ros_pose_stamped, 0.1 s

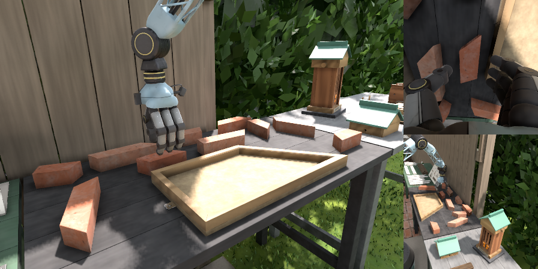R 699 -344 97, 0 0 -100, -69 73 0, 82, tips 0 -54 176, 30 51 178, 0 51 178, -30 51 178. Base. Camera 471 365 363, 13 -94 -33, -99 -13 -4
pose: {position: {x: 0.6992, y: -0.3437, z: 0.0972}, orientation: {x: 0.371, y: -0.929, z: 0.000, w: 0.001}}
gripper: {position: 0.0820}
thumb: {thumb_x: 0.0000, thumb_y: -0.0544, thumb_z: 0.1760}
index: {index_x: 0.0303, index_y: 0.0509, index_z: 0.1780}
middle: {middle_x: 0.0000, middle_y: 0.0509, middle_z: 0.1780}
ring: {ring_x: -0.0303, ring_y: 0.0509, ring_z: 0.1780}
base: {forward: 0.0000, left: 0.0000, turn_left: 0.000}

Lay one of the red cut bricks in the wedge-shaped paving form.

pose: {position: {x: 0.6999, y: -0.3441, z: 0.0936}, orientation: {x: 0.371, y: -0.929, z: 0.000, w: 0.001}}
gripper: {position: 0.0810}
thumb: {thumb_x: 0.0000, thumb_y: -0.0527, thumb_z: 0.1760}
index: {index_x: 0.0303, index_y: 0.0491, index_z: 0.1780}
middle: {middle_x: 0.0000, middle_y: 0.0491, middle_z: 0.1780}
ring: {ring_x: -0.0303, ring_y: 0.0491, ring_z: 0.1780}
base: {forward: 0.0001, left: 0.0000, turn_left: 0.000}
